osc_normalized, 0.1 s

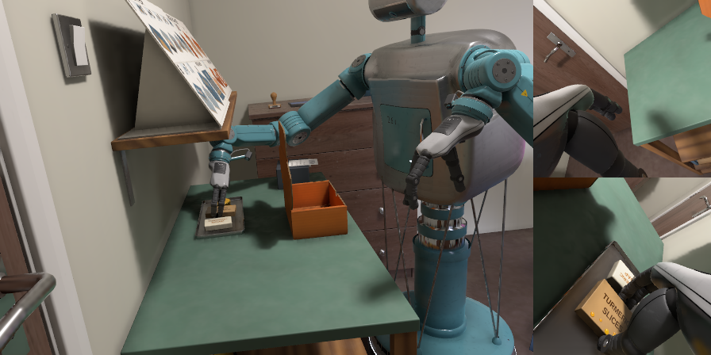R 662 -197 786, 19 -8 -98, 39 92 0, 49, tips 16 14 124, 21 78 125, 4 78 125. L 420 382 941, 0 0 -100, -100 0 0, 96, tips 15 12 123, 21 -106 124, 4 -106 125. Base. Camera 959 908 1205, -37 -89 -28, -91 41 -9

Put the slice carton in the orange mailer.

[0.002, -0.006, 0.018, 0.025, -0.019, 0.000, 0.28, 0.000, 0.000, 0.000, 0.000, 0.000, 0.000, 0.000, 0.000, 0.000, 0.000, 0.000, 0.000, 0.000, 0.000, 0.000, -1.00, 0.000, 0.000, 0.000, 0.000, 0.000, 0.000, 0.000, 0.000, 0.000, 0.000, 0.000, 0.000]
